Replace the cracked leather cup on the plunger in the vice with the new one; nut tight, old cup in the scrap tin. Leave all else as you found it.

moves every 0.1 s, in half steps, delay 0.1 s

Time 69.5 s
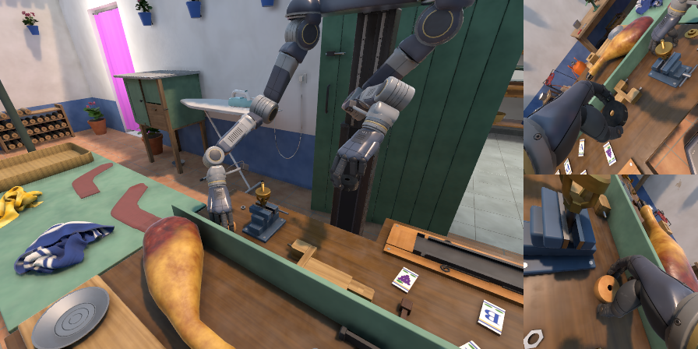C528 R465633419500600500522500402062t515507625i524584625m506584625r490540566l479539559e501553500 L553579396500600500584500554052t515487624i524420625m506420626r490457556l478458551e587548480

Rt500504500i500495500m500495500
Rt500504500i500495500m500495500
Rt500504500i500495500m500495500
Rt500499500i500495500m501500500
Rt500504500i500499500m500499500
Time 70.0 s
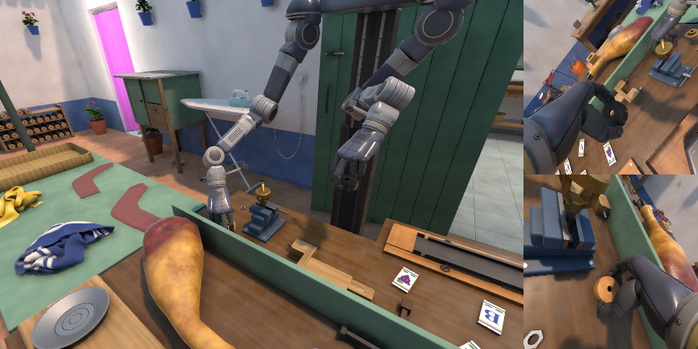C528 R465633419500600500522500402053t515510625i524577625m506578626r490540566l479539559e501553500 L553579396500600500584500554052t515487624i524420625m506420626r490457556l478458551e587548480

Rt500509500i500498500m500497499r500500498l500501498
Rt501514499i499497499m500494498r500500497l501500497
R501494502500498500500t501512499i499495499r500500497l501501497
R501480502t501512499i499493499m500493499r500500497l501501498
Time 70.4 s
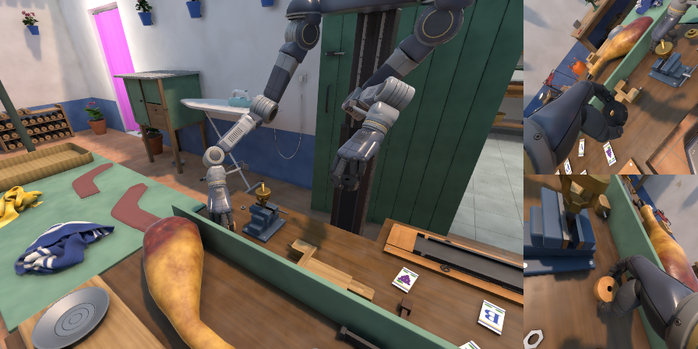C528 R465632419500600500522500403051t515512625i524577625m506578625r490540564l479539557e501553500 L553579396500600500584500554052t515487624i524420625m506420626r490457556l478458551e587548480

R503464500r500500497l500500498
R504446502500502500500r500500497l500500498
R504430502500506500500r500500497l500500498
R508412501500510500500
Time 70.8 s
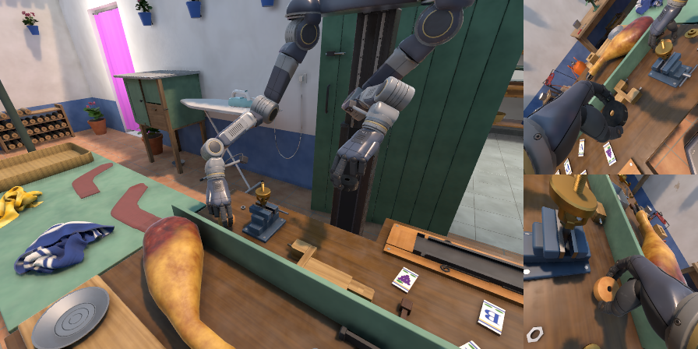C528 R465623419500600500522500402049t515512625i523576625m506577625r490540560l479540554e501554503 L553579396500600500584500554052t515487624i524420625m506420626r490457556l478458551e587548480

R517400501500512500500t500512499r500501497l500501498
R534400500500512500500e515510524
R552406500500512500500
R564410500500514500500r499501499l500501499
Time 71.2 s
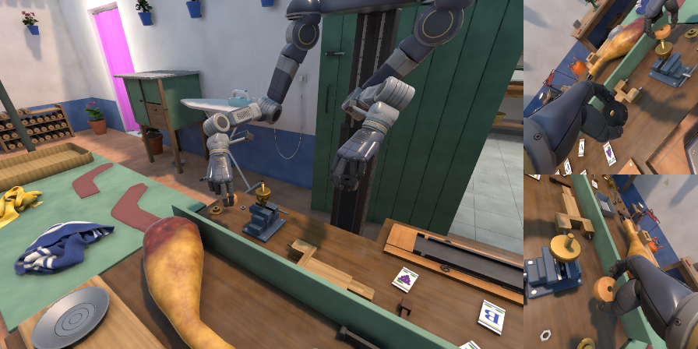C528 R470602419500600499513499401049t515512625i523576625m506577625r490541557l478541552e505557509 L553579396500600500584500554052t515487624i524420625m506420626r490457556l478458551e587548480

R568410499502514499500
R568410499502512499500
R569412501500512500500r500502499
R567412501500512500500
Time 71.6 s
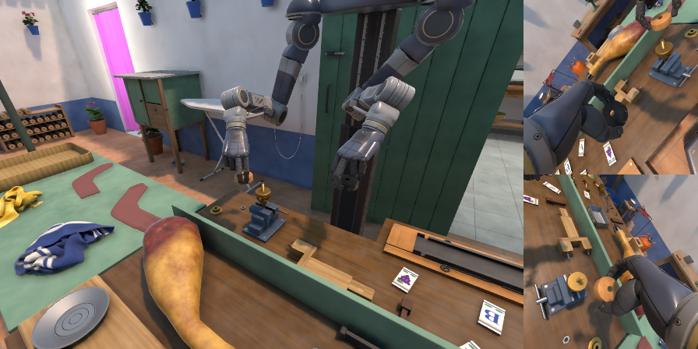C528 R484583420500600500502500400049t515512625i523575625m506577625r490542556l478542551e511560511 L553579396500600500584500554052t515487624i524420625m506420626r490457556l478458551e587548480

R564418500502512499500
R548438501502510499500
R533460501500506500500
R517480501
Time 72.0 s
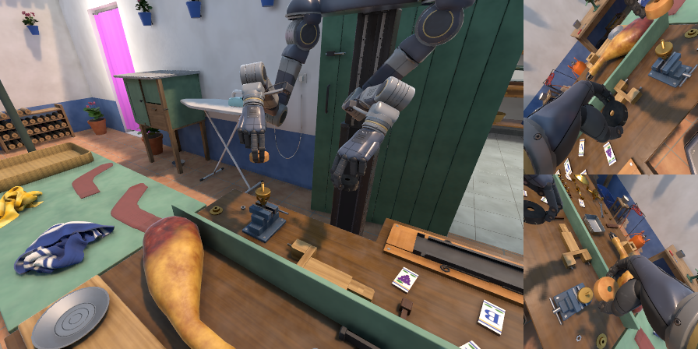C528 R496567420500600500494500400049t515512625i523575625m506577625r490543556l478542551e511559508 L553579396500600500584500554052t515487624i524420625m506420626r490457556l478458551e587548480

hold
R503498500
hold
hold
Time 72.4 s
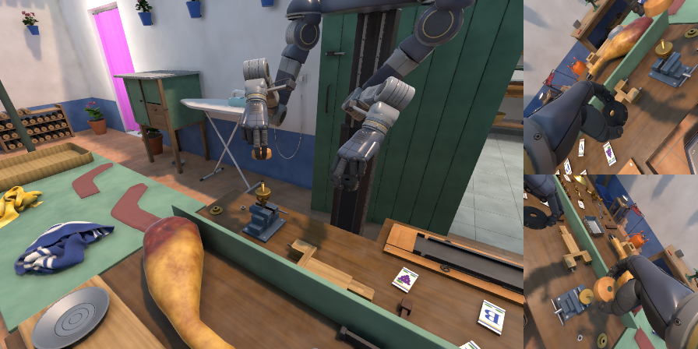C528 R497566420500600500494500400049t515512625i523575625m506577625r490543556l478542551e510559507 L553579396500600500584500554052t515487624i524420625m506420626r490457556l478458551e587548480

R503510500e500500506
R502524499
R502544499
R503560500
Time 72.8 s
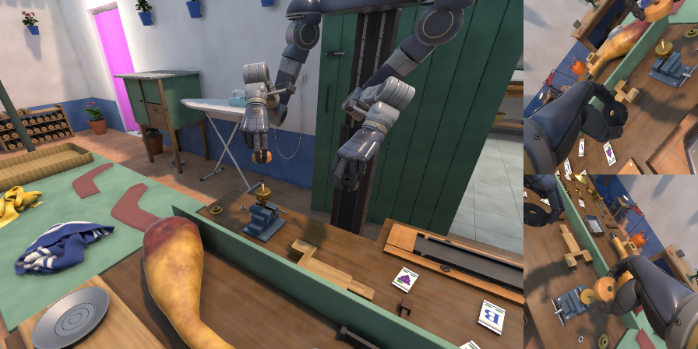C528 R497570420500600500494500400049t515512625i523575625m506577625r490543556l478542551e511560508 L553579396500600500584500554052t515487624i524420625m506420626r490457556l478458551e587548480

R503566500
R502562499500500500500
R502548499
R503534500
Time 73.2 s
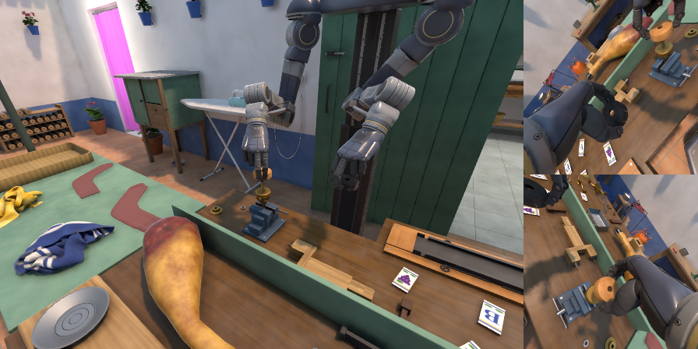C528 R497584420500600500494500400049t515512625i523575625m506577625r490543556l478542551e520562512 L553579396500600500584500554052t515487624i524420625m506420626r490457556l478458551e587548480

R501532502
R501534502
R503530500500502500500
R503520500
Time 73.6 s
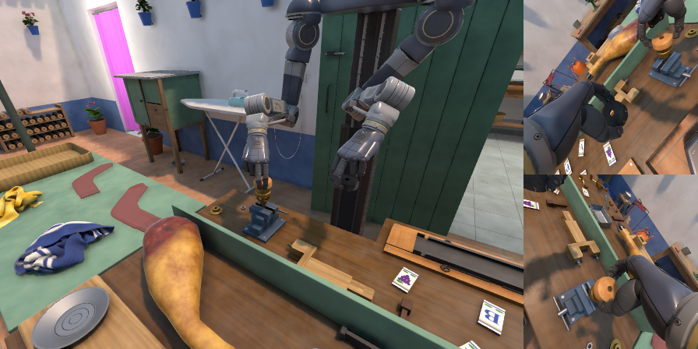C528 R497591419500600500493500400049t515512625i523575625m506577625r490543556l478542551e524563513 L553579396500600500584500554052t515487624i524420625m506420626r490457556l478458551e587548480

R501510502
hold
hold
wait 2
R504510502
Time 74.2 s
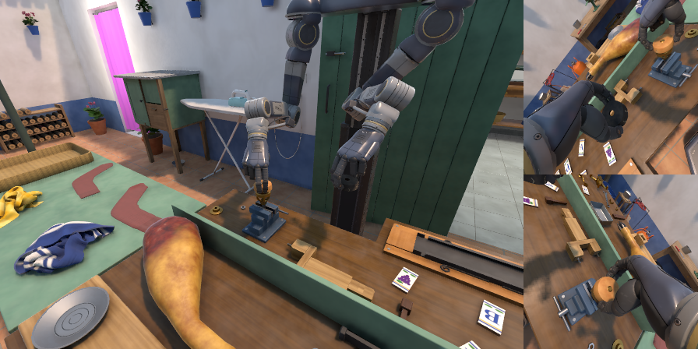C528 R497593419500600500493500400049t515512625i523575625m506577625r490543556l478542551e526564513 L553579396500600500584500554052t515487624i524420625m506420626r490457556l478458551e587548480

R504520502
R503524500
R501524502
R501520502
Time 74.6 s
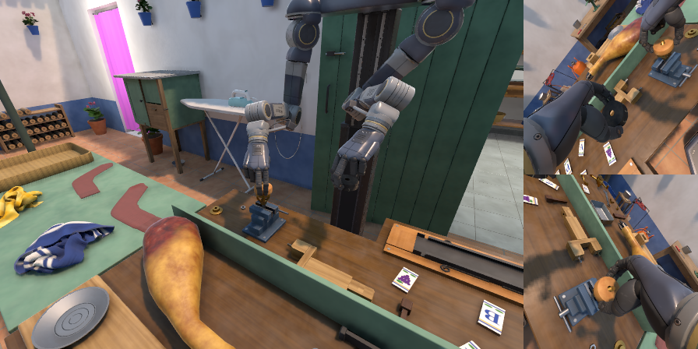C528 R497596419500600500493500400049t515512625i523576625m506577625r490543556l478542551e527564514 L554579396500600500584500554052t515487624i524420625m506420626r490457556l478458551e587548480

R501508502
hold
hold
hold
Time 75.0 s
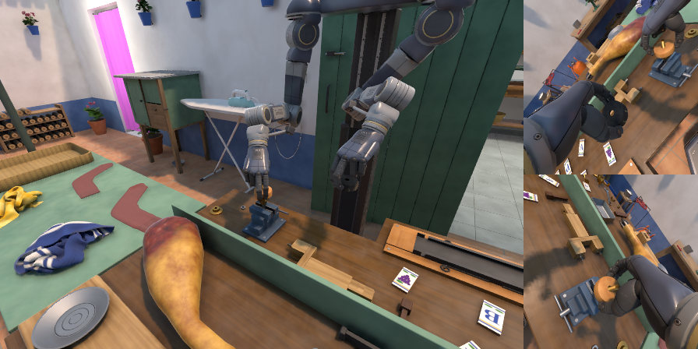C528 R497599419500600500493500400051t515511625i523576625m506577626r490543556l478542551e528564514 L553579396500600500584500554052t515487624i524420625m506420626r490457556l478458551e587548480

Lt502488499m499507498
hold
R501500502
hold
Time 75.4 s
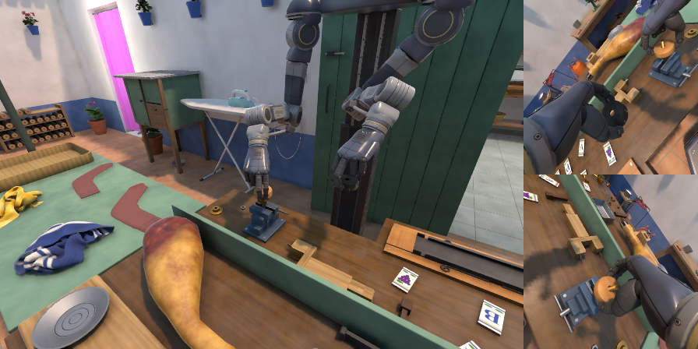C528 R497599419500600500493500400051t515511625i523576625m506577626r490543556l478542551e528564514 L553579396500600500584500554052t517487624i524420625m506421625r490457556l478458551e587548480

hold
Lt499488499
hold
Rt500507500i500497500m500497500
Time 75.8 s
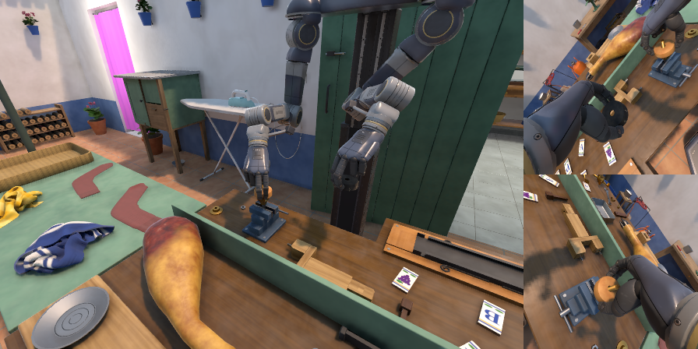C528 R497599420500600500493500400051t515511625i523576625m506578626r490543556l478542551e528564514 L553579396500600500584500554052t517487624i524421625m506421625r490457556l478458551e587548480

R501498502500498500500t500499500i500499500m500499500
Rt500499500i500501500m500501500
Rt500498500i500503500m500503500
Rt500497500i500504500m500504500
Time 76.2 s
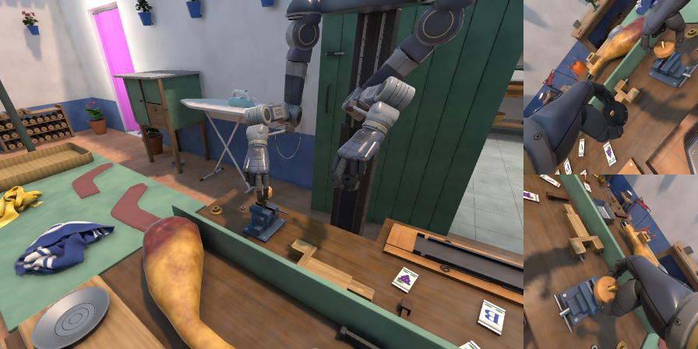C528 R497599420500600500494500400054t515509625i524577626m506579626r490543556l478542551e528564514 L553579396500600500584500554052t516487624i524421625m506421625r490457556l478458551e587548480

Rt500493500i500510500m500509500r500499502l500499501
R503494500t500493500i500512500m500511500r500496503l500500503
R503486500t500496499m500508499r500499505l500499504
R503472500r500499503l501497504
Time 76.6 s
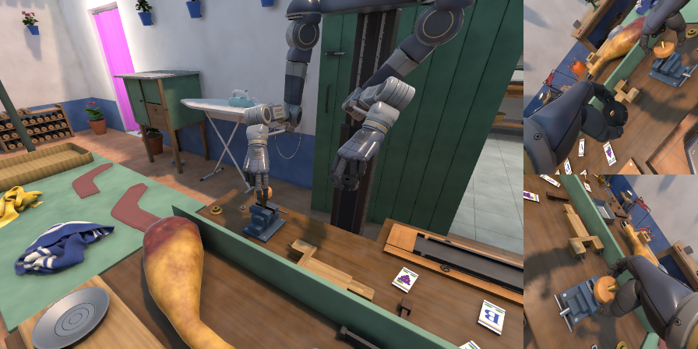C528 R497599420500600500494500400070t515503625i524588626m507588626r490541558l478541552e528564514 L553579396500600500584500554052t516487624i524421625m506421625r490457556l478458551e587548480

R501458502r500501505l501498505
R501448502
R501444502r500501503
R503454500r500500502l500500501e469494495
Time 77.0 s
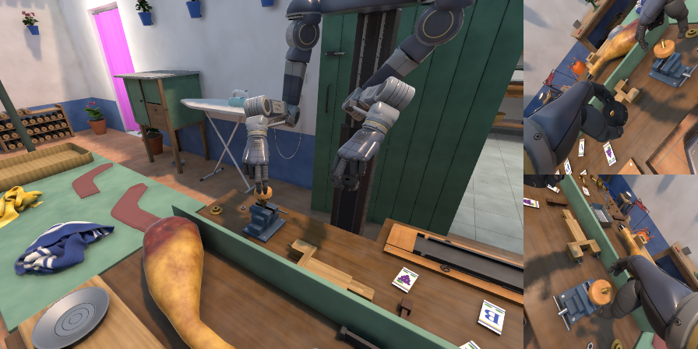C528 R497590420500600500494500400075t515502624i524591626m507592625r490541563l479539558e524564513 L553579396500600500584500554052t516487624i524421625m506421625r490457556l478458551e587548480

R503468500e475494498
R501482502t500500501r500499501
R501492502r500499501 Lt499487499m501506499
Rt500501500
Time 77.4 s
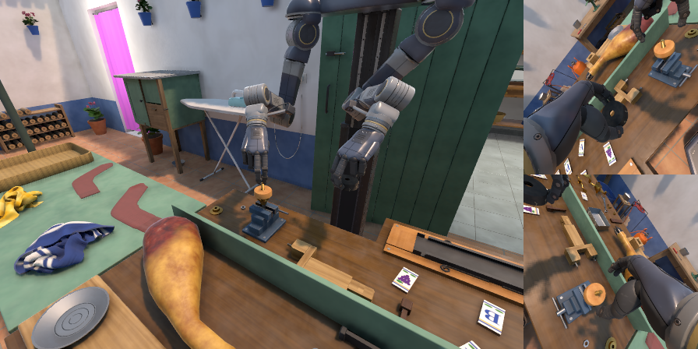C528 R497583420500600500494500400075t515502624i524591626m507592625r490541565l478539559e520562512 L553579396500600500584500554052t516487624i524421625m506421625r490457556l478458551e587548480

hold
hold
Rt500499500m500499500
Rt500496500i498504500m499488499
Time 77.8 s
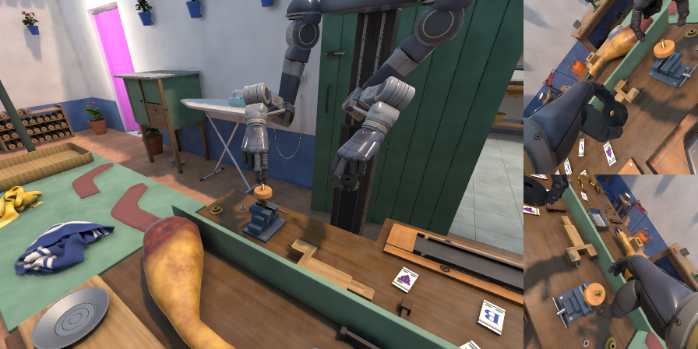C528 R497583420500600500494500400074t515503624i524591626m507592625r490540566l478539559e520562512 L553579396500600500584500554052t514487624i524421625m507420625r490457556l478458551e587548480

Rt500491500i495510500m498468484
Rt500488499i493512498m499457461
Rt501490499i494508498m501469455
Rt500494499
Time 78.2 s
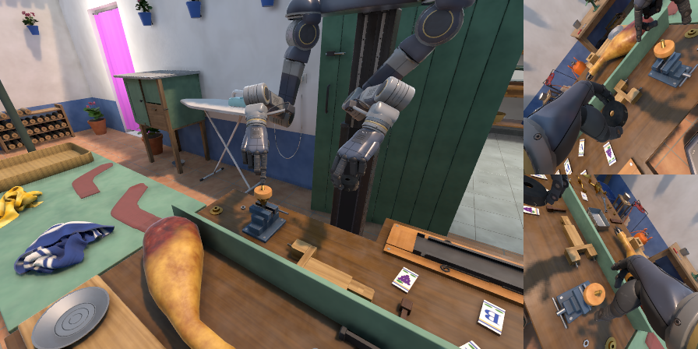C528 R497583420500600500494500400070t515491624i518602625m505550596r490540566l478539559e520562512 L553579396500600500584500554052t514487624i524421625m507420625r490457556l478458551e587548480

Lt502488499m499507498
Rm500499496
hold
R495504504500502500500t500508501i499492501
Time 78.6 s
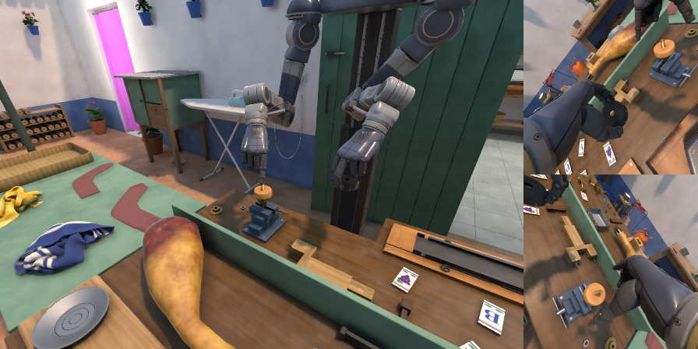C528 R497583420500600500494500400072t515488623i516605624m506544575r490540566l478539559e520562512 L553579396500600500584500554052t516487624i524421625m506421625r490457556l478458551e587548480

R482512513500506500500t500512501i499489501
R463526524500512500500t500514500i500488500
R442542537500518500500t500512495i500487491
R427552547500522500500t500512489i500486485
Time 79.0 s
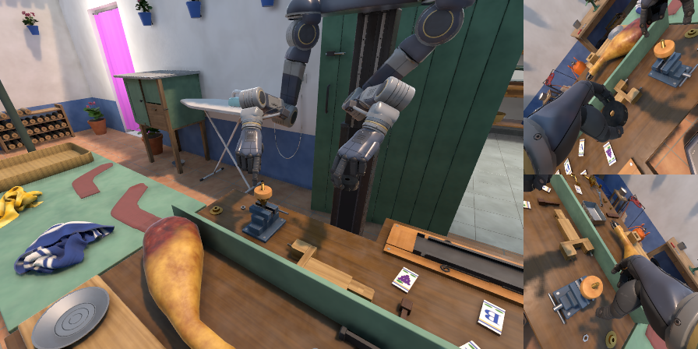C528 R490587423501600500487500401050t515502624i515591625m506543574r490540566l478539559e522563513 L553579396500600500584500554052t516488624i524421625m506421625r490457556l478458551e587548480

R421556550500522500500t501512484i501489485
R424560547500524503500t501510487i501492491
R427564544500524503500t500505493i501497497
R432570543500524500500t500503498i501498499
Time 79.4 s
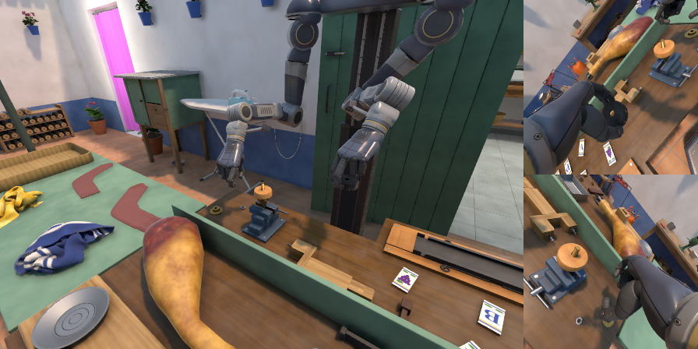C528 R473601433501600500470500405027t516517607i516575608m506543574r490540566l478539559e528564515 L553579396500600500584500554052t516488624i524421625m506421625r490457556l478458551e587548480

R433574542500524500500 Lt499487499m500506499
R435574541501522502500t500504499i500496499m500500498r500500498l501500499
R437572541501522502500t500501500i500499500m500500499r499500500l501500500
R447560533500520503500t500503499i500497499m500500499r500500499
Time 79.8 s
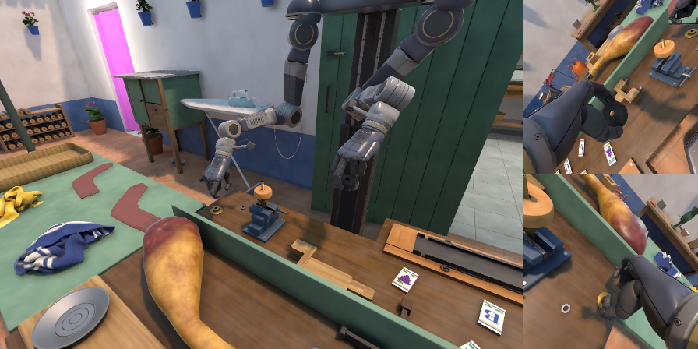C528 R457617442501600500454501411023t516520606i517573607m506543573r490540565l479539559e527564515 L553579396500600500584500554052t515487625i524421625m506421625r490457556l478458551e587548480

R464542523498514501500t500499500i500501500m500500501r500500501l500500501
R481522514498508501500t500499500
hold
R501498502501500502500i500501501
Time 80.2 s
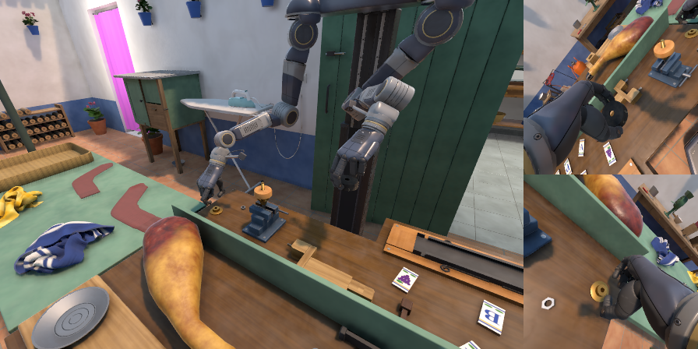C528 R450626446501600499446500416023t516520606i517573607m506543574r490540566l479539559e523563515 L553579396500600500584500554052t514487625i524421625m506420625r490457556l478458551e587548480

R503498500
Lt502487499
hold
hold
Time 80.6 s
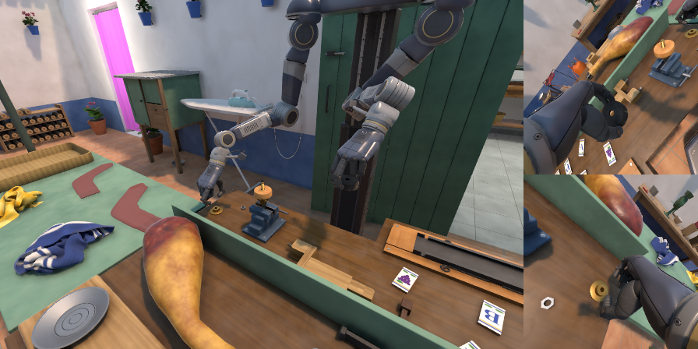C528 R450626446500600500446500416024t516520606i517574608m506543574r490540566l479539559e523563515 L553579396500600500584500554052t515487625i524421625m506421625r490457556l478458551e587548480

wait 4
R503498500
hold
hold
R503504500
R503514500
R503530500 Lt500488499
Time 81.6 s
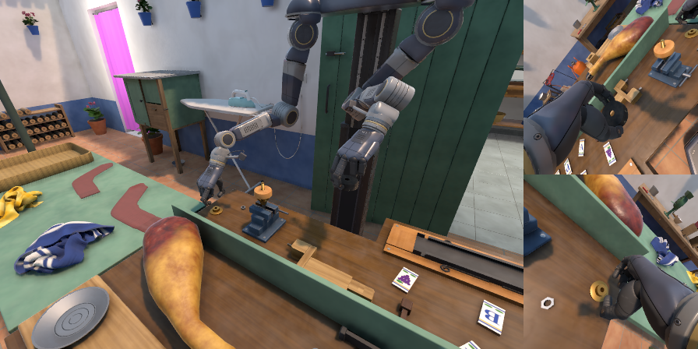C528 R450626446500600500446500416024t516520606i517574608m506543574r490540566l479539559e523563515 L553579396500600500584500554052t516487625i524421625m506421625r490457556l478458551e587548480

R502542499e484498503
R500542500e484496503
R501532502t500503500i500496500e489496499
R503516500t501504500i501495500
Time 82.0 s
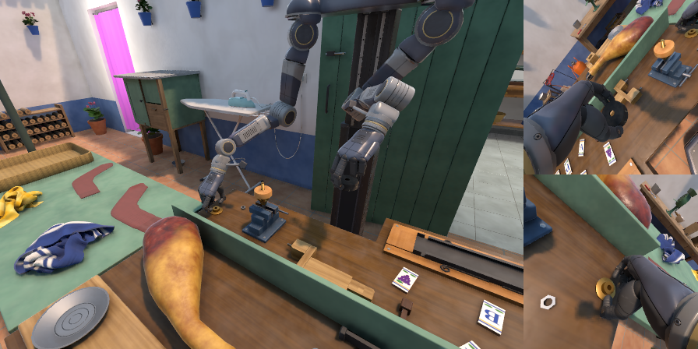C528 R450635446501600500446501416024t516520606i517574608m506543574r490540566l479539559e520563515 L553579396500600500584500554052t515487625i524421625m506421625r490457556l478458551e587548480

Ri501495500
Rt501503500i501495500
Rt500503500i500495500
Ri500495500
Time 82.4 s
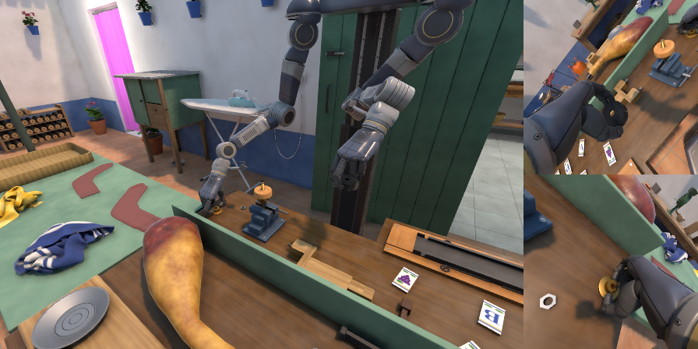C528 R450637446500600500446500416017t517524606i518568608m506543574r490540566l479539559e520562515 L553579396500600500584500554052t515487625i524421625m506421625r490457556l478458551e587548480

Rt500503500i500495500
Rt501503500i500500499
Rt500501500i500498499
Rt500504498i501494497m500500498r500500498l500500498
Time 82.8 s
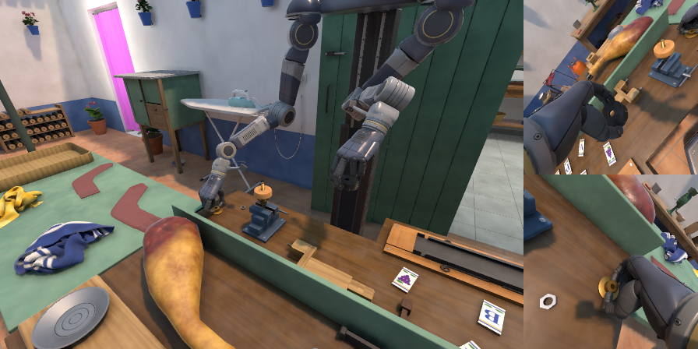C528 R450637446500600500446500416012t517527606i518564608m506543574r490540566l479539559e520562515 L553579396500600500584500554052t515487625i524421625m506421625r490457556l478458551e587548480

Rt500508497i502489496m500500497r500500497l501500497
Rt501509496i502489495m500500497r500500497
Rt501510496i502488495m500500497r500500497l501501497
R503496500m500500497r500500497
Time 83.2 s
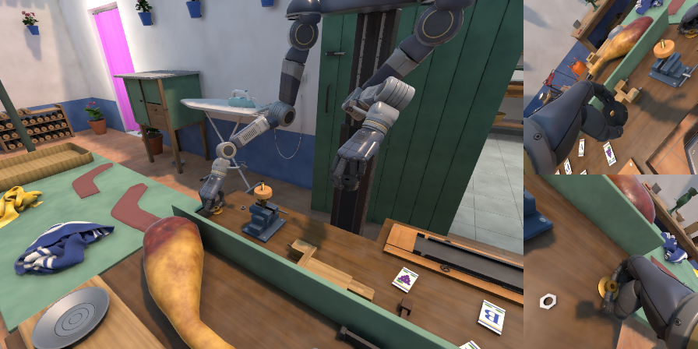C528 R450637446500600500446500416011t518528606i518564608m506543571r490540563l479539557e520562515 L553579396500600500584500554052t515487625i524421625m506421625r490457556l478458551e587548480

R503484500t500510496m500500497r500500497l500500498
R503468500i503487494m500500497r500500497l500500498
R514454498498498501500
R532446494i502487493m500500497r500501497l500501498
